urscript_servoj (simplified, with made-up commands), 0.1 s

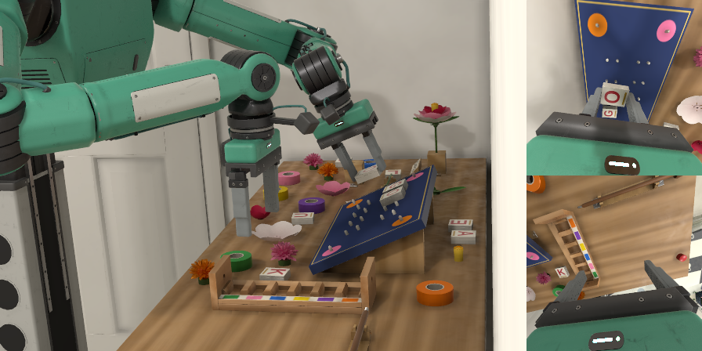R joints 57 56 -66 113 -108 94 -127, 516 -288 197, -1 -1 -100, 0 -100 1, 110. L joints 61 30 -79 107 41 -95 -17, 585 107 165, 37 14 -92, -93 1 -37, 45. Torso joints 755. Base. Camera 972 -1443 578, -35 90 -25, 94 34 -8
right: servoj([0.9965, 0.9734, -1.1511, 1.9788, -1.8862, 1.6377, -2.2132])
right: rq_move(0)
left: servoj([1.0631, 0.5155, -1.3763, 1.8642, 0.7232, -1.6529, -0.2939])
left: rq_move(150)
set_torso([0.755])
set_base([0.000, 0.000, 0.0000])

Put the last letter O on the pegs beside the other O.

left: servoj([1.0105, 0.5141, -1.3782, 1.7802, 0.6485, -1.5724, -0.2348])
left: rq_move(173)
set_base([0.000, 0.000, -0.0002])
